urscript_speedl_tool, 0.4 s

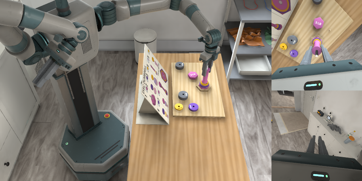R -431 754 788, -66 52 -55, -70 -16 69, 14. L 372 1146 1234, 0 100 0, 74 0 68, 37. Base. Camera 1290, -4 72 69, 100 5 0

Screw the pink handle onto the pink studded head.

speedl(in_tool([0.000, 0.000, 0.000, 0.00, 0.00, 0.00]), a=5) # right
rq_move(228) # right
speedl(in_tool([0.000, 0.000, 0.000, -0.02, 0.00, -1.00]), a=5) # left
rq_move(151) # left
set_base([0.000, 0.000, 0.000])
